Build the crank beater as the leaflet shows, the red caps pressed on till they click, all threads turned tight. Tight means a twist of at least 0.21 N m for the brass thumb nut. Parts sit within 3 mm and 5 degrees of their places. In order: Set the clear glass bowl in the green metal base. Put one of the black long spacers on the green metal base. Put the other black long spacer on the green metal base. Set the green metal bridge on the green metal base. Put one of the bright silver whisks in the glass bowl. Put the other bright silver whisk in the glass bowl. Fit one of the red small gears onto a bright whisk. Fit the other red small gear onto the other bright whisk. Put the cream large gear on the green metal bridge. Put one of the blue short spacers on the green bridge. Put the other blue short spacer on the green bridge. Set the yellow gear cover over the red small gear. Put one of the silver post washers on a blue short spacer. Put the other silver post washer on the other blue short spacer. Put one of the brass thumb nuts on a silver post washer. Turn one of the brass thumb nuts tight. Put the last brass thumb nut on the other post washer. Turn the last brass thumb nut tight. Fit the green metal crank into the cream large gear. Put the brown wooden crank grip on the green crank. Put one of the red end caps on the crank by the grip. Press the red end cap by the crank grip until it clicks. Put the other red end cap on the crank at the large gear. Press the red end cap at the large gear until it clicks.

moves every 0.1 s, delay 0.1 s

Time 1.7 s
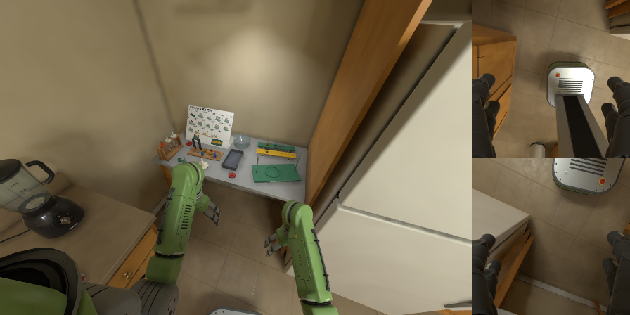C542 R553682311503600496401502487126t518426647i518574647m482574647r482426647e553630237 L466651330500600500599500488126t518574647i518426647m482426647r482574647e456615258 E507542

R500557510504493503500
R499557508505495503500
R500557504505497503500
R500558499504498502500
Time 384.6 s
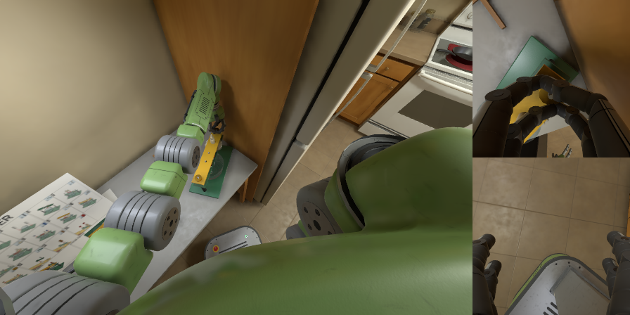C560 R580773208537588471450492414126t518426647i518574647m482574647r482426647e551643243 L477655381500600501592500539000t520494640i518489647m482502642r482508647e464590305 E480560

hold
L498504500499510500500e500494501
L498504500500518500500e500493501
L498504500500515500500e500497500
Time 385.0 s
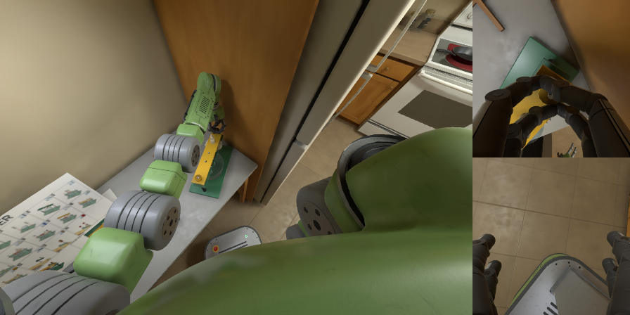C560 R580773208537588471450492414126t518426647i518574647m482574647r482426647e551643243 L477655381500600500595500531000t520494640i518489647m482502642r482509647e464589305 E480560

hold
hold
hold
L498504499500480500500t498481485i500550459m500534469r500451458
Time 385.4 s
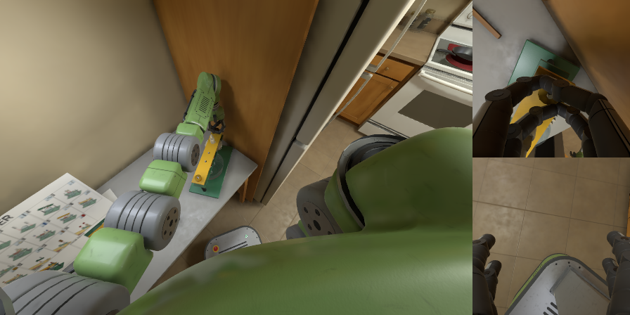C560 R580773208537588471450492414126t518426647i518574647m482574647r482426647e551643243 L477655381500600500597500523000t520494640i518489647m482502642r482509647e464588305 E480560

L498503499500458500500t499497496i500532480m500516488r500470480
L498503499499446500500t499517505i500503496m500490502r500499496
L498503500499445500500t499514506i500501499m500490504r500502499
L499502500500444500500t499518507i500492501m500485506r500507500
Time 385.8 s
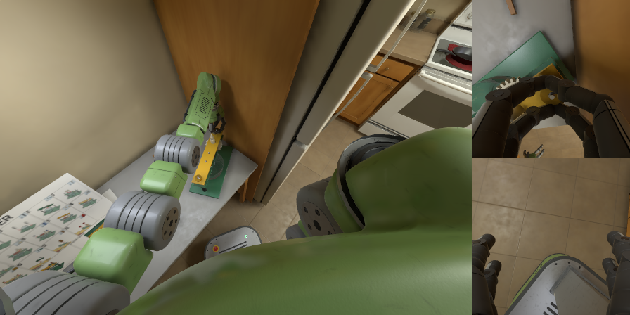C560 R580773208537588471450492414126t518426647i518574647m482574647r482426647e551643243 L477655381500600500571500570000t520501641i518492645m482497642r482509646e464590305 E480560

L499503499500443501500t498518504i500488502m500482505r500509501
L499504498500443500500t499510501i500488501m500484503r500509501
L499501499500444500500t499502499i500493500m500494500r500506500
L499500498500444500500i500499500m500501500r500502500
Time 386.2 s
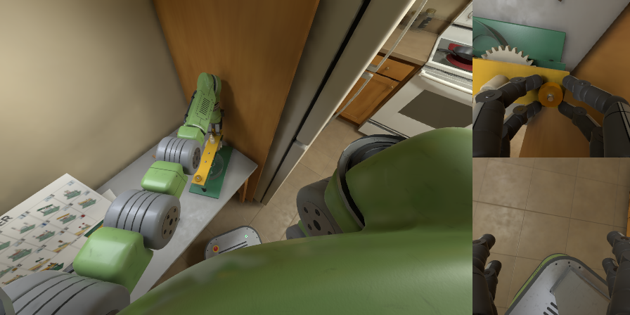C560 R580773207537588470450492414126t518426647i518574647m482574647r482426647e551643242 L477656381500600500500500600024t518520647i518480647m482479647r482518647e464592304 E480560

L499499498500444500500t500498500i500502500
L500500497500445500500m500503500r500499500
L499499498500448500500t500498500i500503500m500503499r500497500
L499500498500466500500t500495500i500505500m500506500r500495500
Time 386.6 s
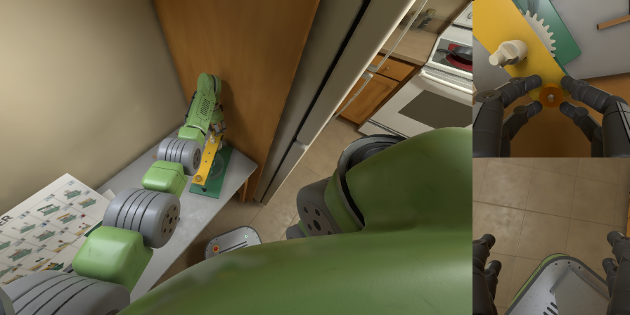C560 R580773208537588471450492414126t518426647i518574647m482574647r482426647e551643243 L477656381500600500430500571021t518518647i518481647m482481647r482519647e464593304 E480560

L499499499500486500500t500495500i500505500r500495500
Lt500495500i500505500m500505500r500495500
Lt500495500i500505500m500506500r500495500
Lt500495500i500505500m500506500r500495500
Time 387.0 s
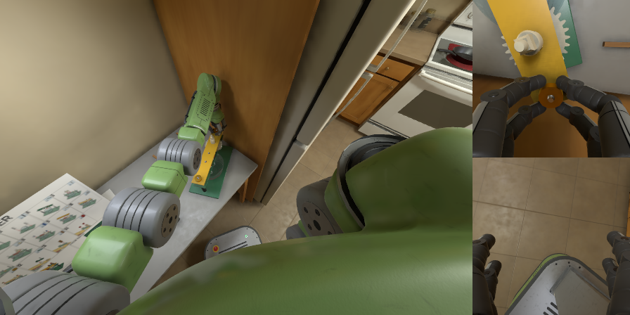C560 R580773208537588471450492414126t518426647i518574647m482574647r482426647e551643242 L477656381500600500416500555009t518512647i518487647m482487647r482513647e464593304 E480560

Lt500495500i500505500m500506500r500494500
Lt500495500i500506500m500507499r500494500
L499500499t500495500i500506500r500494500
Lt500484492i500523488m500525487r500476487
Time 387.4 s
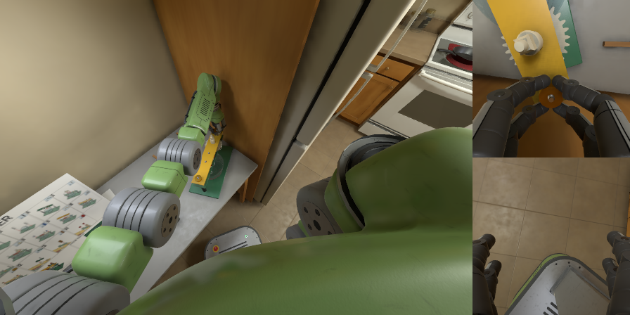C560 R580773208537588471450492414126t518426647i518574647m482574647r482426647e551643242 L477656381500600500416500555000t518508648i518491648m482491648r482509648e464593304 E480560

Lt500470480i500540470m500543469r500459469
Lt500471481i500540470m500542469r500459469
Lt498470478i500542464m500543463r500457464
Lt497469475i500546458m500544458r500455459
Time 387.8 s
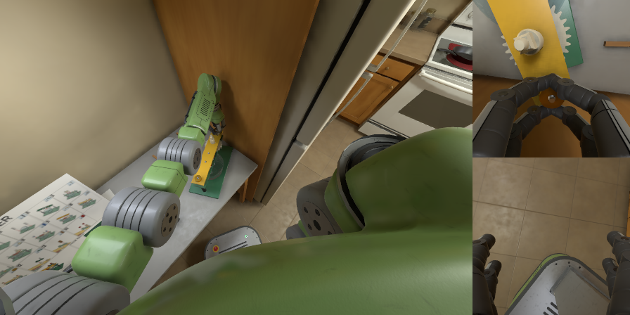C560 R580773207537588470450492414126t518426647i518574647m482574647r482426647e551643242 L477656380500600500416500555000t521500644i518495646m482499645r482504645e464593304 E480560

Lt496469474i500548453m500546455r500453455
Lt496470475i500549453
Lt496471476
L498498498501502500500t496471477r500453456
L498498498501515500500
L498498498500530500500
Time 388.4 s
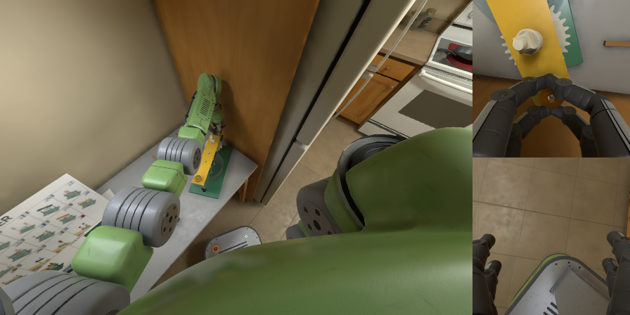C560 R580773207537588470450492414126t518426647i518574647m482574647r482426647e551643242 L477656380500600500417500556000t522498642i518494647m482498645r482503645e464593304 E480560

L498498498500538500500r500452454
L498498498500537500500m500544456
L498499498501525500500i500552451
hold
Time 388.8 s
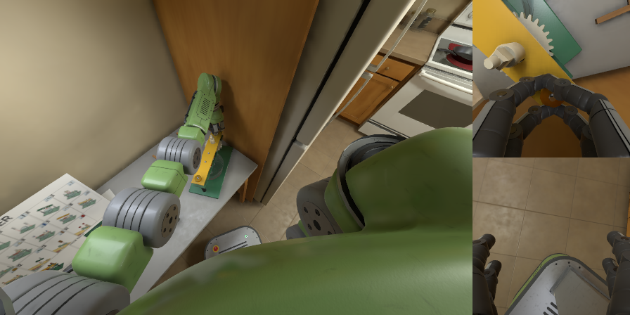C560 R580773208537588471450492414126t518426647i518574647m482574647r482426647e551643242 L477656380500600499450500586000t522496642i518491648m482500644r482506647e464592305 E480560

Lr500450452
hold
L496500500500504500500m500544457
L496499500500523500500
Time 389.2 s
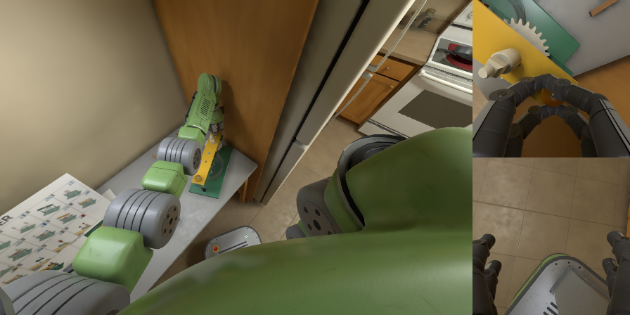C560 R580773208537588471450492414126t518426647i518574647m482574647r482426647e551643243 L477656380500600500458500591000t522496642i518491648m482500644r482507647e464592304 E480560

L496499500500541500500
L497500500501534500500t496474479i500552452m500543459r500449452
L497500501501516500500t496477481i500550456m500540463r500452457
Lt496475479i500553451m500542458r500449451
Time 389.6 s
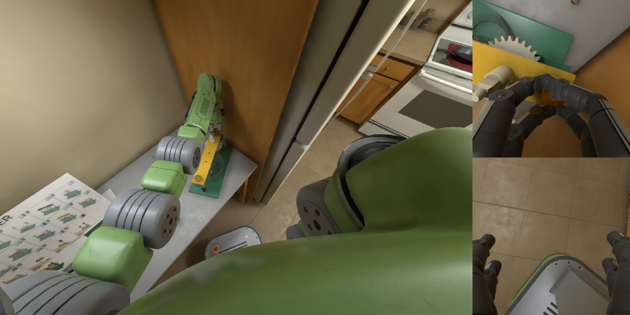C560 R580773208537588471450492414126t518426647i518574647m482574647r482426647e551643243 L477656381500600500495500600000t522495641i518490648m482502644r482507648e464592305 E480560

Li500553450
L498500501500502500500t496478483i500550458m500538465r500451458
L497500501500511500500t496475478i500553450m500542458r500448450
L497500501500518500500
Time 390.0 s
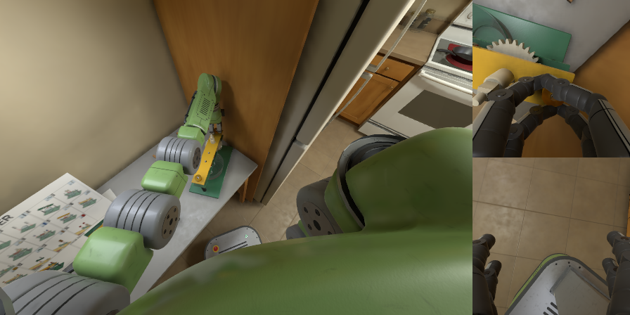C560 R580773208537588471450492414126t518426647i518574647m482574647r482426647e551643243 L477656381500600500499500600000t522495641i518490648m482502643r482509648e464592305 E480560

L498500502501515500500t496478482i500550457m500538465r500450456
Lt496475479i500553450m500541459r500447449
Lt496474478
L498500500500501500500
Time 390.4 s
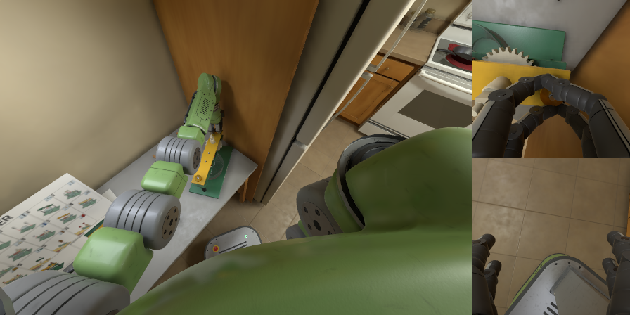C560 R580773208537588471450492414126t518426647i518574647m482574647r482426647e551643243 L477655381500600500515500599000t522495641i518490648m482502643r482509648e464591305 E480560

hold
hold
L498500500500510500500
L498500500500518500500
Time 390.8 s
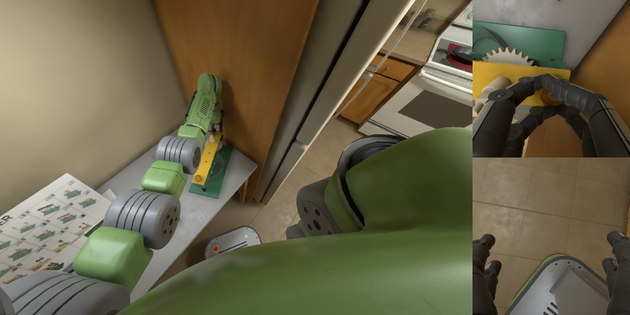C560 R580773208537588471450492414126t518426647i518574647m482574647r482426647e551643243 L477656381500600500516500599000t522495641i518490648m482502643r482509648e464591305 E480560

L498500500500515500500
L498500500501507500500
L498500501
hold
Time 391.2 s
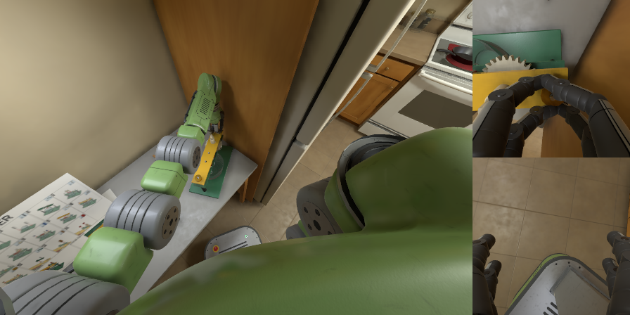C560 R580773208537588471450492414126t518426647i518574647m482574647r482426647e551643243 L477656381500600500532500595000t521495641i518490648m482502643r482509648e464591305 E480560

L498500501500503500500
L498500501500512500500
L498500501500519500500
L498500501501516500500
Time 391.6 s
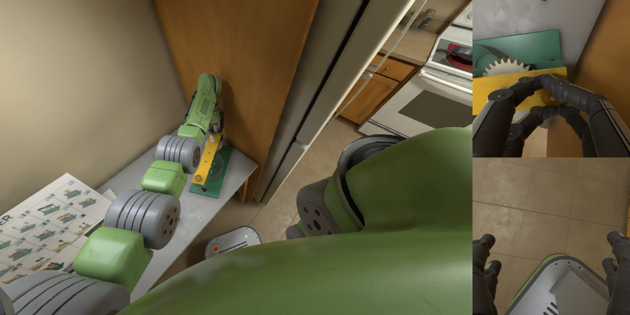C560 R580773208537588471450492414126t518426647i518574647m482574647r482426647e551643243 L477656381499600500541501591000t521495641i518490648m482503643r482509648e464591305 E480560

Lt497476480i500552453m500539462r500448452
Lr500448453
L498500500500501499500m500540462r500448452
Lt496475480
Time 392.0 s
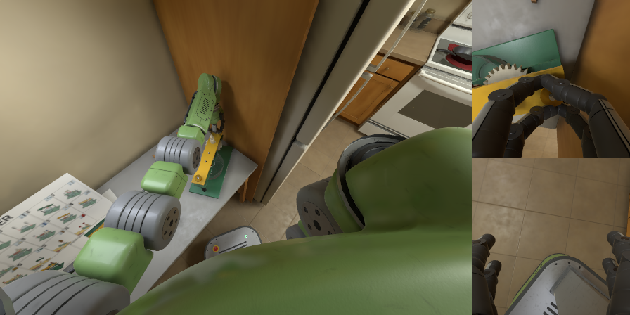C560 R580773208537588471450492414126t518426647i518574647m482574647r482426647e551643243 L477656381499600500549500587000t521495641i518490648m482503643r482509648e464591305 E480560

hold
L498500501500498500500t497476480i500552454m500539463r500448453
L498500500500483500500t497485488i500542468m500528476r500458468
L498499500500467500500t497506500i500516490m500502496r500485489
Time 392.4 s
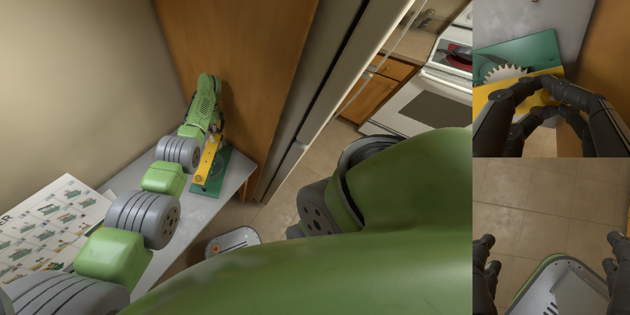C560 R580773208537588471450492414126t518426647i518574647m482574647r482426647e551643243 L477656381500600500547500588000t521495641i518490648m482502643r482509648e464590305 E480560

L498499500500458500500t498521505i500493498m500481503r500507498
L499499500501459500500t498521505i500490499m500480504r500510499
L499498500501472500500t499520506i500488501m500482505
L498499498t498513503m500486504
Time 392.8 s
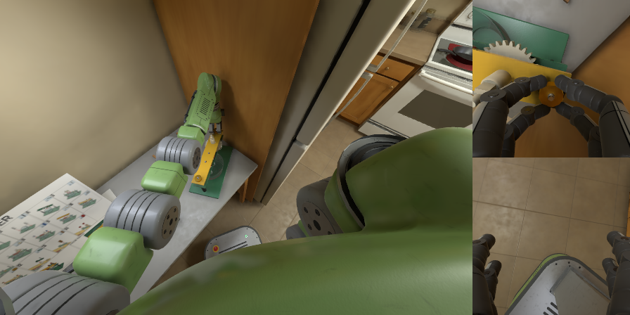C560 R580773208537588470450492414126t518426647i518574647m482574647r482426647e551643243 L477655381500600500494500600014t519515646i518485646m482488645r482516646e464591304 E480560

Lt499503501i500497500m500495501
Lt499499500i500499500m500499500
Lt500497499i500501500
Lm500501500
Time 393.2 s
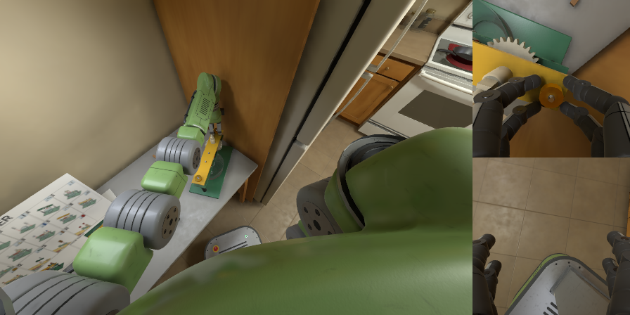C560 R580773208537588471450492414126t518426647i518574647m482574647r482426647e551643243 L477655381500600500490500599023t518520647i518480647m482480647r482519647e464592304 E480560

L500498499
L499489499
L496479498t500503500i500497500m500497500r500503500
L486472497500499500500t500507500i500492500m500493500r500507500
L474473494500498500500
